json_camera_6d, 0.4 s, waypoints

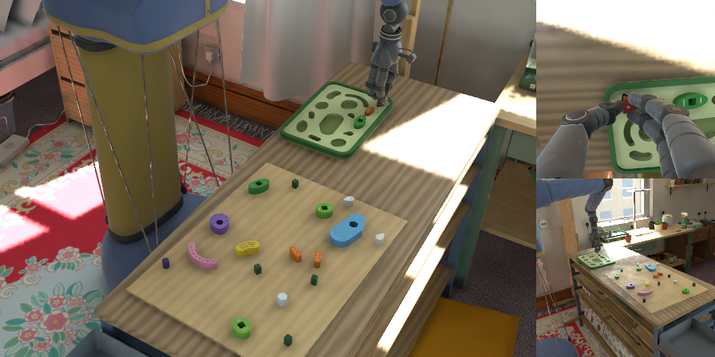R 341 -256 2117, -2 79 61, -62 47 -63, 4, tips 0 -14 177, 15 13 179, -15 13 179. Base. Camera 1185, 1 -78 -63
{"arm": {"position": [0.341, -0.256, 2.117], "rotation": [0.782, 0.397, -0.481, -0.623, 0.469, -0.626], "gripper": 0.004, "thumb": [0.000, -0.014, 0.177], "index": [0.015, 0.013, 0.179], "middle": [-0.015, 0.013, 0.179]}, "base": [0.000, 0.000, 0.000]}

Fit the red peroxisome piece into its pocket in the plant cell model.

{"arm": {"position": [0.341, -0.248, 2.125], "rotation": [0.756, 0.414, -0.506, -0.654, 0.454, -0.606], "gripper": 0.000, "thumb": [0.000, -0.007, 0.175], "index": [0.015, 0.007, 0.176], "middle": [-0.015, 0.007, 0.176]}, "base": [0.000, 0.000, 0.000]}
